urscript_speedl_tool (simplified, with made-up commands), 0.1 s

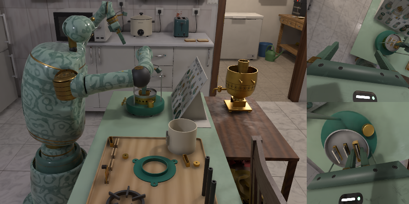R -46 580 1446, -1 100 -1, -15 -1 -99, 14. L -186 359 1748, 42 91 8, 18 0 -98, 110. Base. Camera 705, 0 41 91, 100 -1 0

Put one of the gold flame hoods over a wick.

right: speedl(in_tool([-0.007, 0.006, 0.026, 0.00, 0.00, 0.00]), a=5)
right: rq_move(255)
left: speedl(in_tool([0.000, 0.000, 0.000, 0.00, 0.00, 0.00]), a=5)
left: rq_move(0)
set_base([0.000, 0.000, 0.00])
